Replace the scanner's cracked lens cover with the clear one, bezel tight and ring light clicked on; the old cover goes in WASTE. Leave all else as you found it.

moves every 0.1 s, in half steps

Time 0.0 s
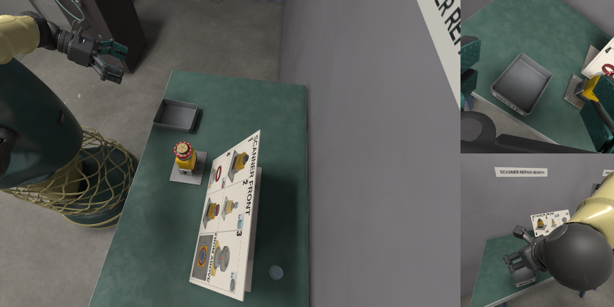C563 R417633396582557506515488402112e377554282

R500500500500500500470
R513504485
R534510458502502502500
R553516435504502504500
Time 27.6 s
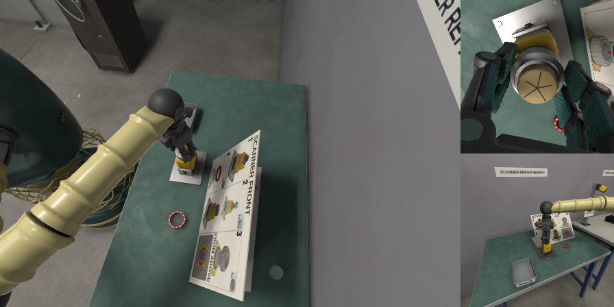C563 R464668336499600500579501438053e395608237

R500494502498396498500
R500494502500396498500
R500494502500396498500
R500494502500396498500
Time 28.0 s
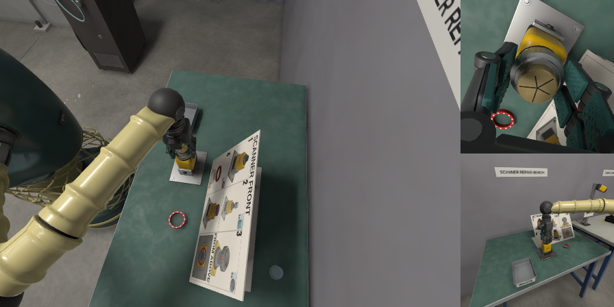C563 R464668336499600500599501513053e397613236

R500494502500396498500
R498494502500396498500e504520494
R498494502500396498500
R498494502500396498500
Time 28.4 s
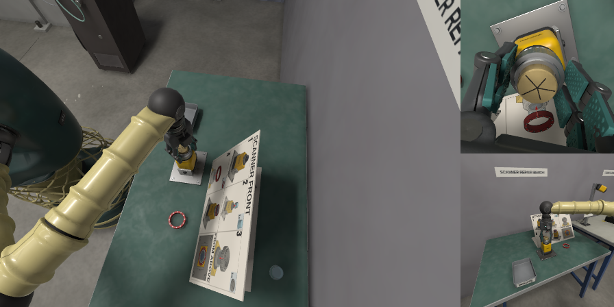C563 R464668336499600500561501580053e398617236

R498494502500398498500e506522496
R498494502500398498500
R498494502500396500500
R498494502500396500500
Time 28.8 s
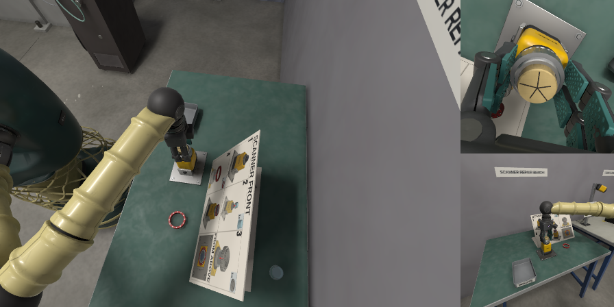C563 R464668336500600500487500599053e400621235

R498494500500396500500
R498494500500402500500
R498494500500440500500
R498494500500480500500
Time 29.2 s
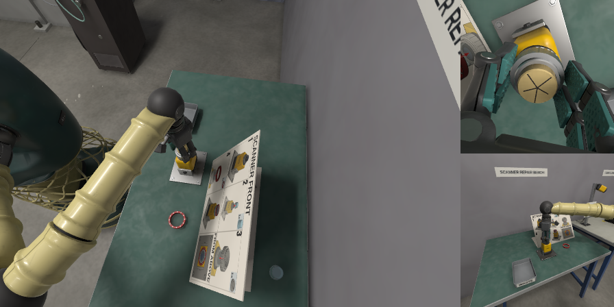C563 R464668336500600500429500571053e400624235

hold
hold
R498494500500500500514
R498494500500500500513
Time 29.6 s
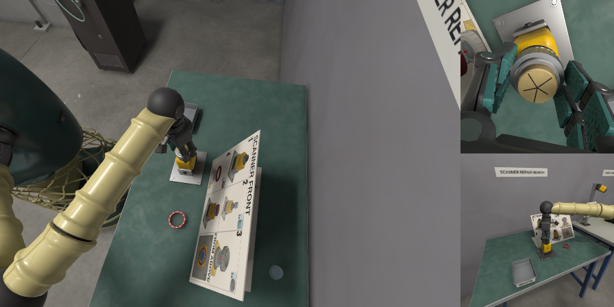C563 R464667336500600500428500569058e400624235

hold
hold
R500502502500508500500
R500502502500542500500e500500500
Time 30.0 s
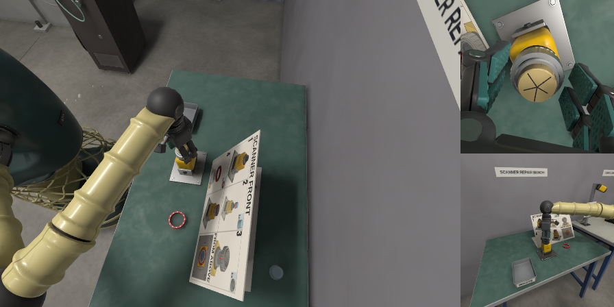C563 R464667336500600500433500574066e400623235

R500502502500580500500
R500502500500598500500
R500502500500600500500
R500500502502600500500e496490500
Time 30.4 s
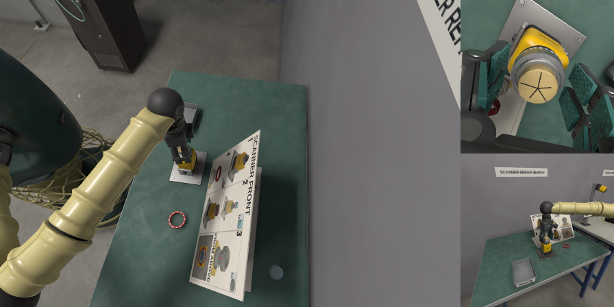C563 R464668336500600500499500600066e399621235

R500500502502600500500
R498500500500600500500
R498498502500602500500
R500496502500604500500
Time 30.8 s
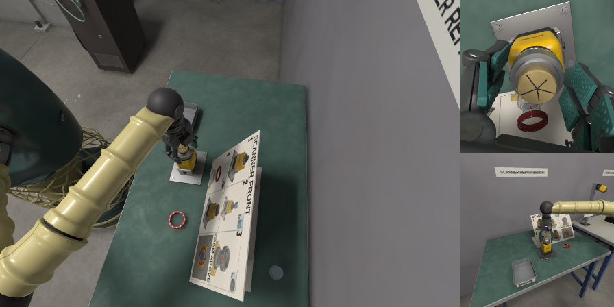C563 R464668336500600500569500572066e398617236

R500498502502606500500e496486504
R500500500502606500500
R500500500500604500500
R500498502500604500500
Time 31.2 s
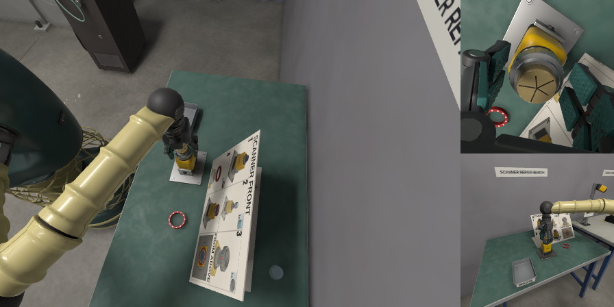C563 R464668336500600500600500501066e397613237

R498498502502604500500e494484502
R498498500502604500500
R500500500500604500500
R500500502500604500500
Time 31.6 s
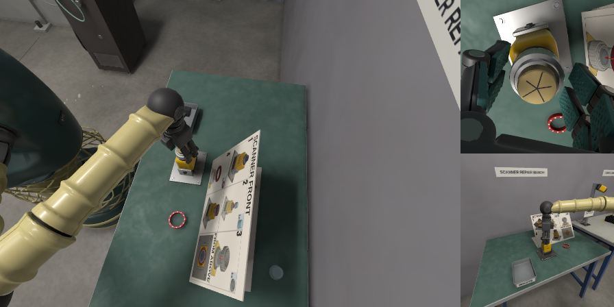C563 R464668336500600500571500429066e395609237

R500498502500606500500e494482506
R500498500500606500500
R500500500502604500500
R498498502502604500500
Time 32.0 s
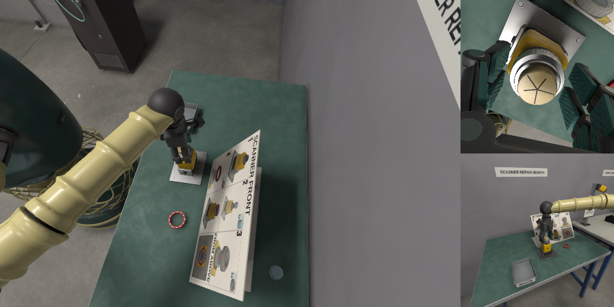C563 R464668336500600500498500400066e393604239

R498498502500604500500
R500500502500604500500e492474510
R500500502500604500500
R500498500500606500500
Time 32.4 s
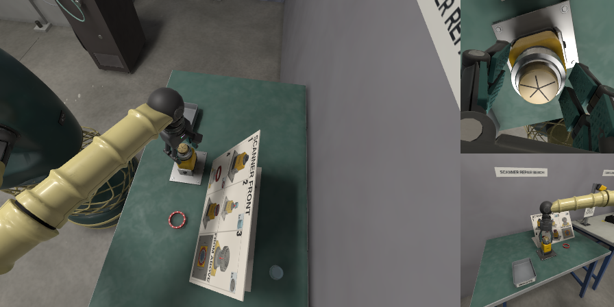C563 R464668336500600500427500431066e391598241

R498498500500604500500e489472511
R498498502500572500500
R500500500500530500500
hold
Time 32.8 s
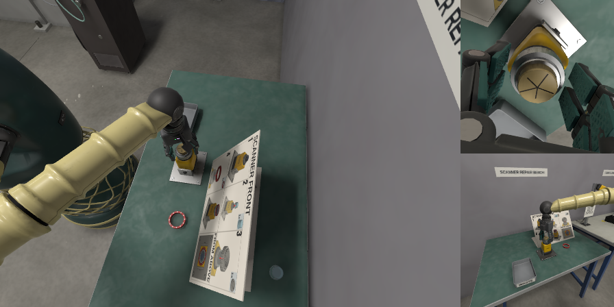C563 R464668336500600500405500469066e390593243

R500500502500500500477
hold
hold
hold
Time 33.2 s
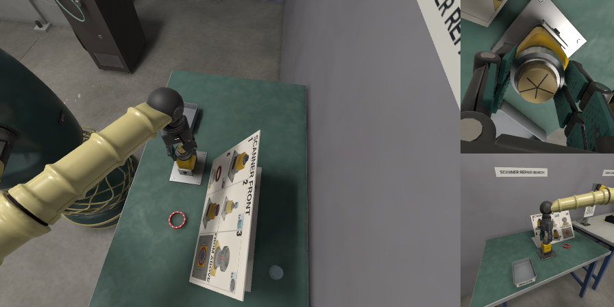C563 R464668336500600500405500468053e390593243

R500500502500498500500
R500498502500470500500
R500498502500432500500
R500496502500410500500
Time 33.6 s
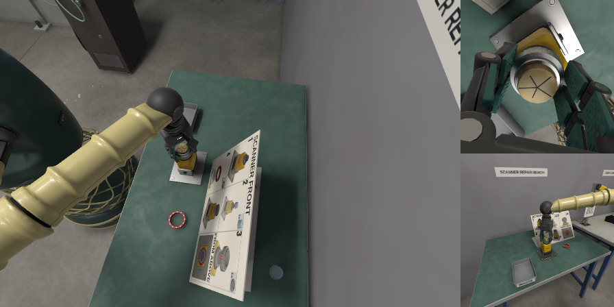C563 R464668336500600500421500439053e390595242

R500494502500404500500
R500494502500402500500e513530489
R500494502500402500500
R500494502498402500500
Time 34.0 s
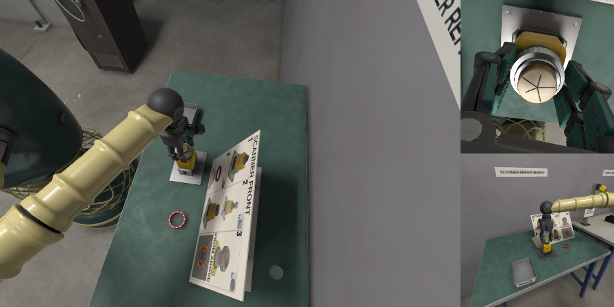C563 R464668336500600500481500402053e393601239

R502494502498402498500
R502494502498404498500
R500494502498404498500e510526495
R500494502498402498500
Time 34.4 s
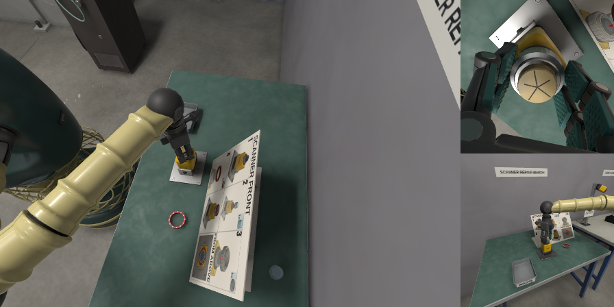C563 R464668336500600500552501414053e394606238

R500494502498402498500
R500494504498404498500
R500494504498404498500
R500494504498404498500
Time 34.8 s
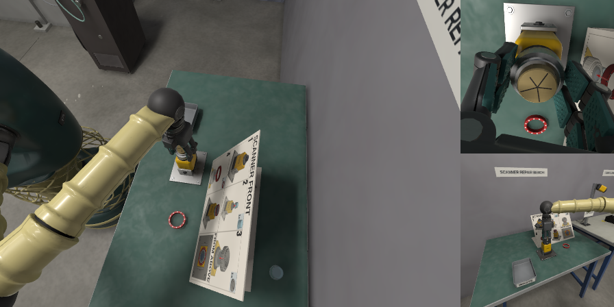C563 R464668336499600500596501471053e396610237

R500494504500404498500e506520496
R500496502500432498500
R500500502500472500500
hold
